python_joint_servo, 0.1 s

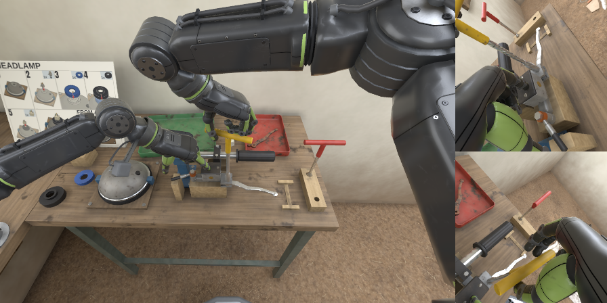R joints 116 -3 -104 81 101 -114 151, 446 0 1040, 0 -1 -100, 26 -97 1, 45, tips 15 17 124, 24 77 125, 7 77 125, -10 40 66, -21 39 60. L joints 67 49 -68 110 90 -61 -35, 447 109 910, 16 -2 -99, -8 100 -3, 70, tips 15 13 123, 15 -102 125, 7 -43 75, -10 -40 66, -22 -39 59. Torso joints 385. Base. Head 0 47. Camera 101 2 1353, 68 0 -73, 0 -100 0
right.servo_j([2.018, -0.050, -1.813, 1.412, 1.761, -1.984, 2.634])
right.gripper.move(0.045)
right.move_thumb(0.015, 0.017, 0.124)
right.move_index(0.024, 0.077, 0.125)
right.move_middle(0.007, 0.077, 0.125)
right.move_ring(-0.010, 0.040, 0.066)
right.move_little(-0.021, 0.039, 0.060)
left.servo_j([1.161, 0.862, -1.180, 1.917, 1.571, -1.065, -0.603])
left.gripper.move(0.070)
left.move_thumb(0.015, 0.013, 0.123)
left.move_index(0.015, -0.102, 0.125)
left.move_middle(0.007, -0.043, 0.075)
left.move_ring(-0.010, -0.040, 0.066)
left.move_little(-0.022, -0.039, 0.059)
torso.move(0.385)
base.move(0.000, 0.000, 0.000)
head.move(0.001, 0.822)

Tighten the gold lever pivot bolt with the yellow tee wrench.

right.servo_j([2.018, -0.051, -1.814, 1.410, 1.760, -1.983, 2.631])
right.move_little(-0.020, 0.039, 0.059)
left.servo_j([1.165, 0.854, -1.196, 1.911, 1.552, -1.084, -0.594])
left.gripper.move(0.055)
left.move_thumb(0.015, 0.012, 0.123)
left.move_index(0.017, -0.091, 0.127)
left.move_little(-0.021, -0.039, 0.059)
